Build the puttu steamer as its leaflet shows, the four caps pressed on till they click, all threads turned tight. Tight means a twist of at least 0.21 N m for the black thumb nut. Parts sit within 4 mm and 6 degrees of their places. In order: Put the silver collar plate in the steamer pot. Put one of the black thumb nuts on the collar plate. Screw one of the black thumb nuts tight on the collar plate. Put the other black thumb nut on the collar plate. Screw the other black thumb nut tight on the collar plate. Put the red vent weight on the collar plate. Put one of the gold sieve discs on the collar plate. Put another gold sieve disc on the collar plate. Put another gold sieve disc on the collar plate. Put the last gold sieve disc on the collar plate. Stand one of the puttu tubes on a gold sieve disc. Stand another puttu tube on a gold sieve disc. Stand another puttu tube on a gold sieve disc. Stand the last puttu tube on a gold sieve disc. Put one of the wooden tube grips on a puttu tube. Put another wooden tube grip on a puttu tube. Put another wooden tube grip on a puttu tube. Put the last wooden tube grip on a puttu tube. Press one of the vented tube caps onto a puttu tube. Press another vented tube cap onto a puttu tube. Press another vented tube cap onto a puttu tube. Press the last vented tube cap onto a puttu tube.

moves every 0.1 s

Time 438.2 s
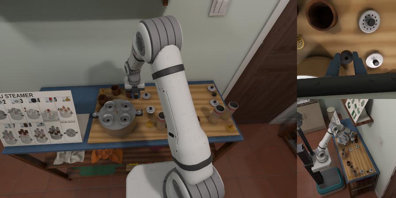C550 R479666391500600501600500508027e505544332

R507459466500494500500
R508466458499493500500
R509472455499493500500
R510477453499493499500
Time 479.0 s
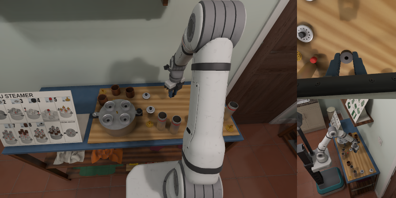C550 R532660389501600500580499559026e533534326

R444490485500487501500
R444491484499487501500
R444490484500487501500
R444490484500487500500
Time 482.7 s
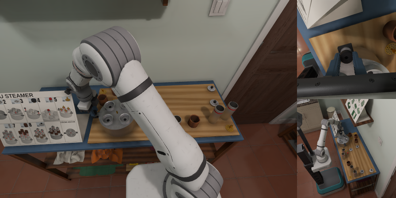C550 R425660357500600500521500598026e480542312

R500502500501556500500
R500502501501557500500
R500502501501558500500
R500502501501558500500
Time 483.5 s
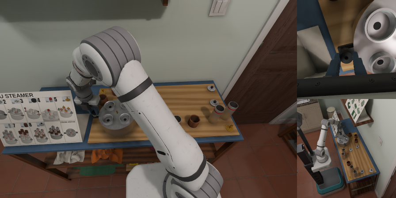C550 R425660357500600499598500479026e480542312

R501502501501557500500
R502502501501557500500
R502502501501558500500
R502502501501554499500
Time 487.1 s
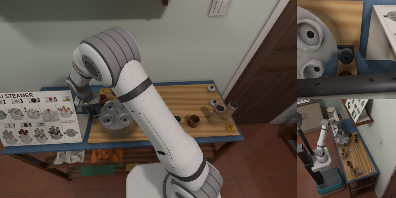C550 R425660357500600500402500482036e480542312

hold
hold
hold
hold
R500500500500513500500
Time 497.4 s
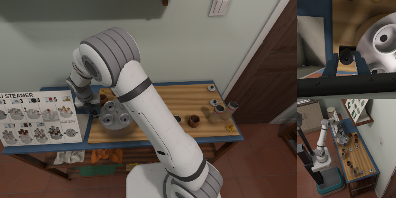C550 R425661357500600501595500532036e480543312

R500500500499436500500
R500500500500436500500
R500500500500437500500
R500499500500437499500
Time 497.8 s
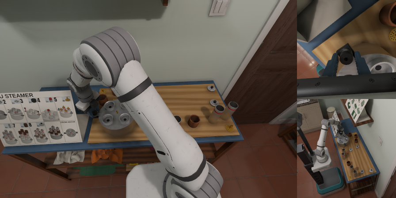C550 R425661357500600500536500593036e480543312

R500500500500436499500
R500500500500436500500
R500500499500436500500
R500499500500436500500
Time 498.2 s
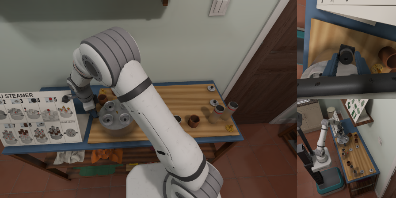C550 R425661357500600500460500592036e480543312

R500500500500436499500
R500500500500436499500
R500500500500436499500
R500499500500443500500
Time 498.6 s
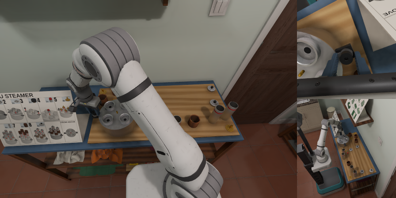C550 R425661357500600500401500516036e480543312

R500499500499455500500
R501500500500471500478
R500500500500486500500
hold
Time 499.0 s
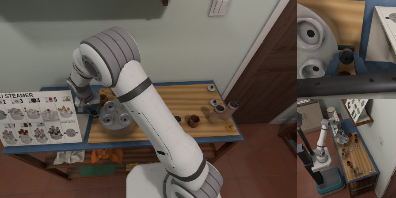C550 R425661357500600500402500480028e480543312

hold
hold
hold
R500500500500513500500
R500500500500535500500
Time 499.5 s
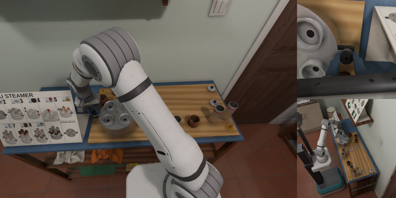C550 R425661357500600500401500486027e480543312

R500500500500553500500
R500500500500560500500
R500500500501561501500
R500500500501561501500
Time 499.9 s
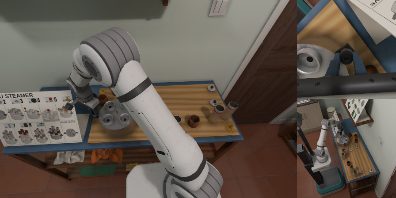C550 R425661357500600500414500551027e480543312

R500500500501561501500
R500500500500561501500
R500500500500561501500
R500500500501561501500
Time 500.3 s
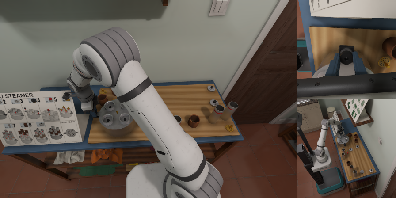C550 R425661357500600500491500600027e480543312

R500500500501561500500
R500500501501561500500
R500500501501561500500
R500500501501561500500
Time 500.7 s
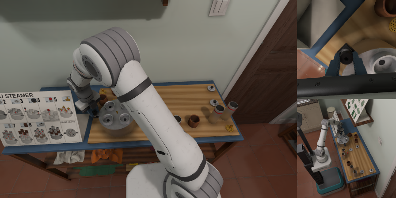C550 R425661357500600500569500572027e480543312

R500500501501561500500
R500500501501561500500
R500500501501561500500
R500500501501561500500
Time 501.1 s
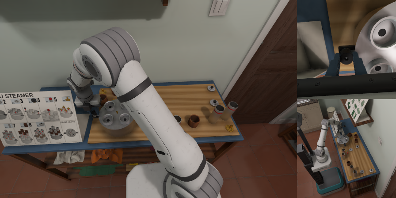C550 R425661357500600499600500496027e480543312

R500500501501560500500
R500500501501560500500
R500500501501561500500
R500500501501561500500
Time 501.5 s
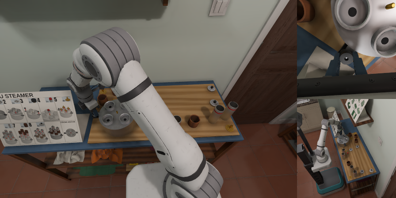C550 R425661357500600500564500423027e480543312

R501500501501548500500
R501500501501526500500
hold
hold
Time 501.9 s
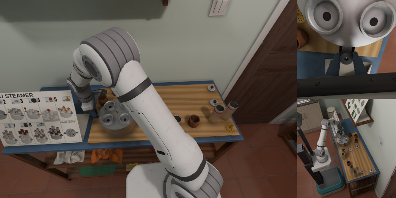C550 R425661357500600500524500403027e480543312

hold
R501500501501500500510
hold
hold
hold
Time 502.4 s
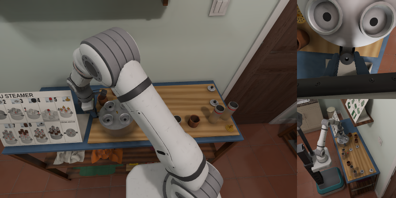C550 R425661357500600500524500403037e480543312

R500500499500499500500
hold
R500500500500486500500
R500500500500463500500
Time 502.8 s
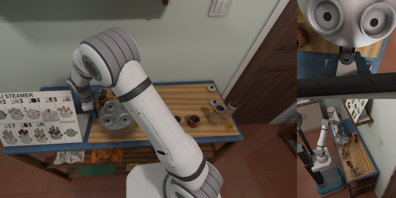C550 R425661357500600500530500405037e480543312

R500500500500445500500
R500499500500437500500
R500499500500436499500
R500500500500436499500
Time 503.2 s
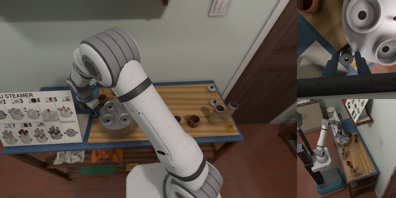C550 R425661357500600500590500457037e480543312

R500500500500436500500
R500500500499436500500
R500499500500437499500
R500500500500437499500
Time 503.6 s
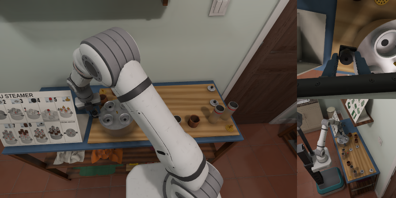C550 R425661357500600500591500542037e480543312

R500500500500436500500
R500500500499436500500
R500500500500436500500
R500500500500436499500
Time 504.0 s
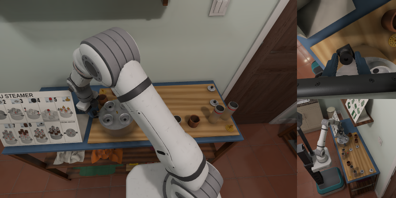C550 R425661357500600500524500597037e480543312

R500500499500436499500
R500499500500436499500
R500500500500436500500
R501500500500436500500
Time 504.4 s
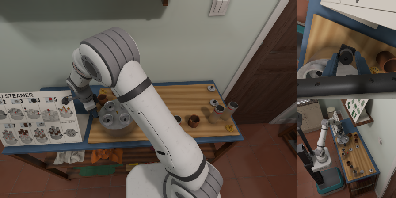C550 R425661357500600500449500586037e480543312

R500500500499437500500
R500499500500437499500
R500499500500443500500
R500500499500454500500
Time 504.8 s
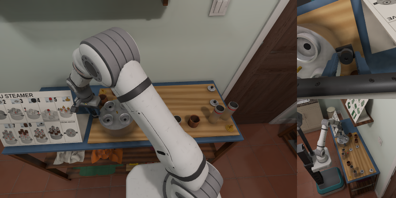C550 R425661357500600500400500507037e480543312

R500500500500470500477
R500500500500486500500
hold
hold
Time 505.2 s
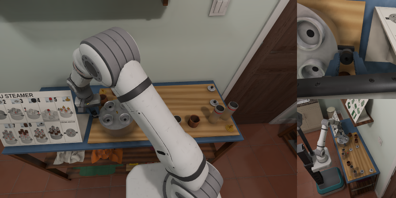C550 R425661357500600500402500480028e480543312

hold
hold
R500500500500513500500
R500500500500535500500
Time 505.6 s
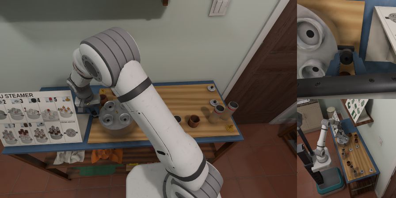C550 R425661357500600500401500486027e480543312

R500500500500553500500
R500500500500560500500
R500500500500561500500
R500500500501561500500
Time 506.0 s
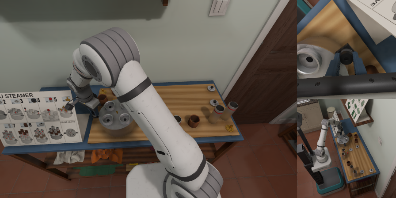C550 R425661357500600500414500550027e480543312

R500500500501561500500
R500500500501561501500
R500500500501561501500
R500500500501561501500
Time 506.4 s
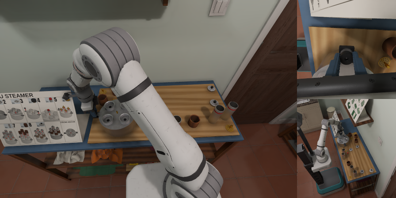C550 R425661357500600500491500600027e480543312

R500500500501561500500
R500500500501561500500
R500500500501561500500
R500500501501561500500
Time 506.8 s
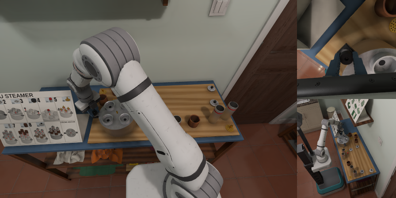C550 R425661357500600500569500572027e480543312

R500500501501560500500
R500500501501560500500
R500500501501561500500
R500500501501561500500
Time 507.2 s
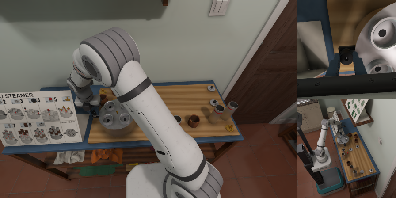C550 R425661357500600500600500497027e480543312

R500500501501561500500
R500500501501561500500
R500500501501561501500
R500500501501561501500
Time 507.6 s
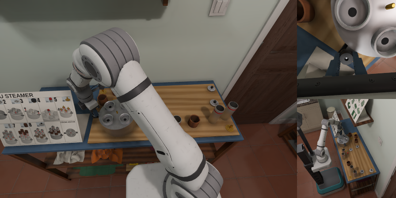C550 R425661357500600500564500423027e480543312

R500500501501548500500
R500500500501526500500
hold
hold
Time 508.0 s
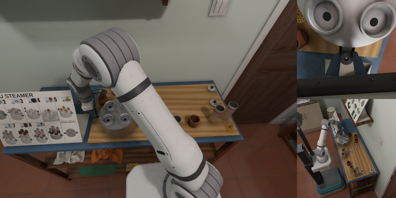C550 R425661357500600500525500403027e480543312

hold
R500500500501500500510
hold
hold
hold
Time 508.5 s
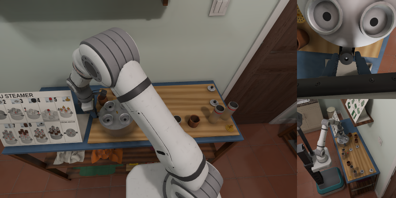C550 R425661357500600500525500403037e480543312

hold
hold
R500500500500487500500
R500500500500463500500
R500500500499444500500
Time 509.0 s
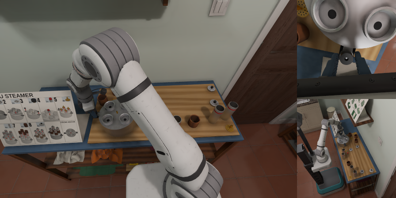C550 R425661357500600500545500411037e480543312

R500500500499437500500
R500500501500436500500
R501500500500436500500
R501499500500437499500
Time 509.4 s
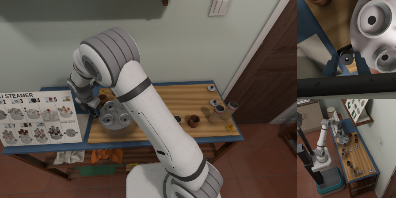C550 R425661357500600500598500478037e480543312

R500499500500437499500
R499500500500436500500
R500500500499436500500
R501500500500436499500
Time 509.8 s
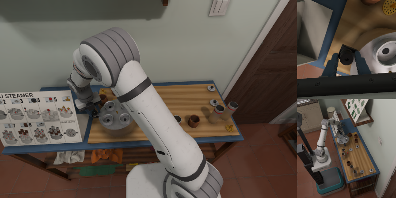C550 R425661357500600500579500561037e480543312

R500500500500436499500
R500500499500436500500
R500499500499436500500
R500499500500437500500
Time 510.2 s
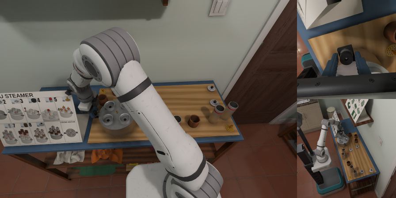C550 R425661357500600500513500599037e480543312

R500500500500437499500
R500500500500436499500
R500500500500436500500
R500500500500436500500
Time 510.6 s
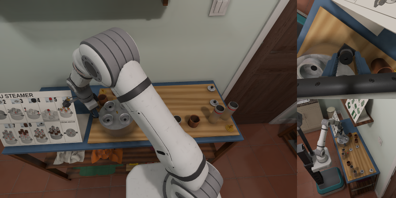C550 R425661357500600500424500565037e480543312

R500500500500436500500
R500500500500443500500
R500500500500455500500
R500499500500471500478
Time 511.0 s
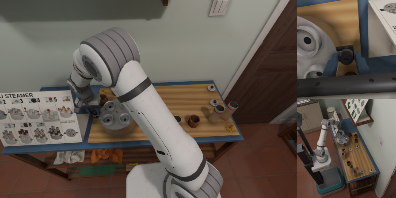C550 R425661357500600500400500493037e480543312

R500499500500486500500
hold
hold
hold
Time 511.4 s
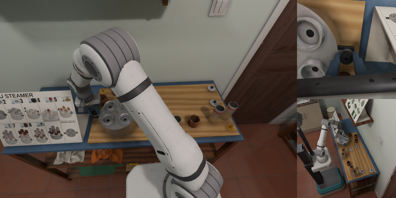C550 R425661357500600500402500480027e480543312

hold
R500500500500512500500
R500500500500533500500
R500500500500550500500
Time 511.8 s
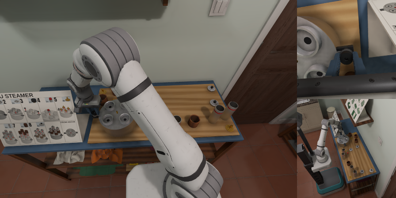C550 R425661357500600500400500509027e480543312

R500500500500557500500
R500500500500558500500
R500500500500558500500
R500500500500558500500
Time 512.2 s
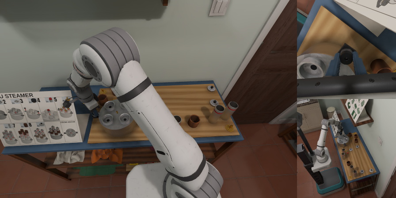C550 R425661357500600500437500578027e480543312

R500500500501558500500
R500500500501558500500
R499500500501558501500
R499500500501558501500
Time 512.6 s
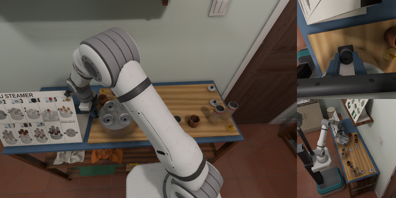C550 R425661357500600500513500599027e479543312

R499500500501558501500
R499500501501558501500
R499500501501558501500
R500500501501558500500
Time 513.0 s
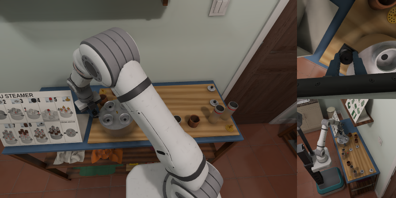C550 R425661357500600500581500559026e480543312

R500500501501558500500
R500500501501558500500
R500500501501558500500
R500500501501558500500
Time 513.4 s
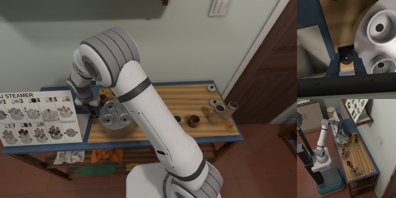C550 R425661357500600500599500483026e480543312

R500500501501558500500
R500500500500546500500
R500500500500525500500
hold
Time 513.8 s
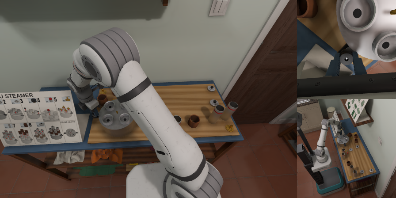C550 R425661357500600500578500437026e480543312

hold
hold
R500500500500507500500
R500500500500512500500
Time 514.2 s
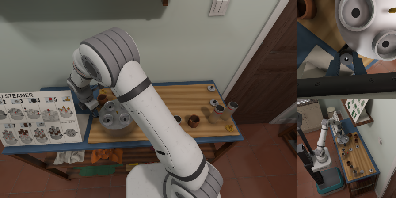C550 R425661357500600500575500434026e480543312

R500500500500511500500
hold
hold
R500500500500501500516
hold
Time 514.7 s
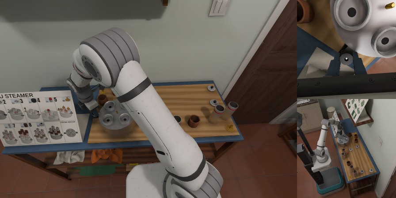C550 R425661357500600500571500429026e480543312

hold
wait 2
R500500500
hold
hold
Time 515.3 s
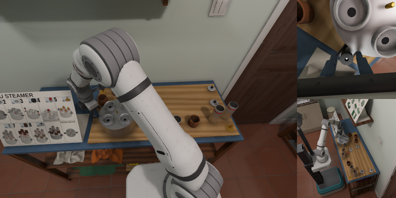C550 R425661357500600500570500429042e480543312

R506486500
R514473501500499501500
R530468502500498501500
R543475503499496501500
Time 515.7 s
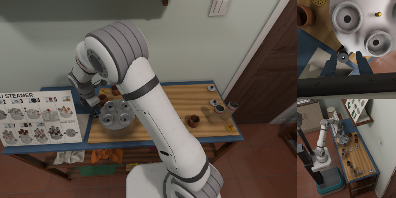C550 R431653357499600500571500430042e486537310

R551483503498496501500
R554487503498495501500
R556490503498495501500
R555491503498495501500
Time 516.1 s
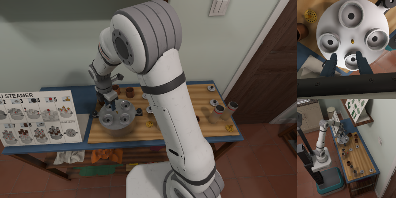C550 R452648359497600497576500435042e500529307

R556492504498495501500
R555492504498495501500
R555492503498495501500
R555492503498495500500
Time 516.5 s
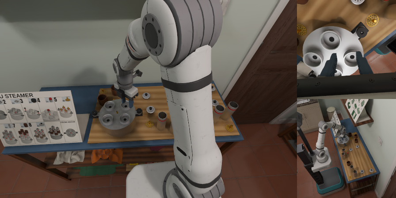C550 R474644360495600495580501440042e512524304

R556492503498495500500
R556492503498495500500
R556493503498495501500
R555497503499495501500
